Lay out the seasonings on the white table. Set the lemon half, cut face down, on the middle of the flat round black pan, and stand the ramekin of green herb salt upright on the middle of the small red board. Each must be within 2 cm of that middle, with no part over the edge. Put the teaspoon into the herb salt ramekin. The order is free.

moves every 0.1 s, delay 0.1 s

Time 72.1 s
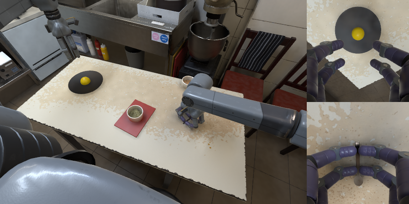C552 R549672352500600500439500579002t522489656i522511656m478511656r478489656e614575271 L392616426500600500554500416056t522538676i522462676m478462676r478538676e386549320

hold
R500495500
R500487500
R501478500499501502500
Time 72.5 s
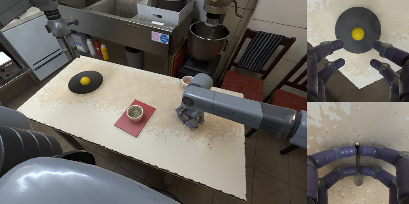C552 R549670352500600500439500579002t522489656i522511656m478511656r478489656e614574270 L392616426500600500554500416056t522538676i522462676m478462676r478538676e386549320

R500473500497502504500
R496467501496503505500
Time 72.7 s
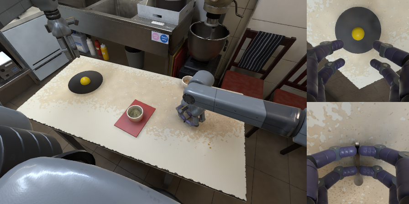C552 R549665352498600499440499580002t522489656i522511656m478511656r478489656e616572270 L392616426500600500554500416056t522538676i522462676m478462676r478538676e386549320

R490464501495503506500
R479468501495503506500e494491508
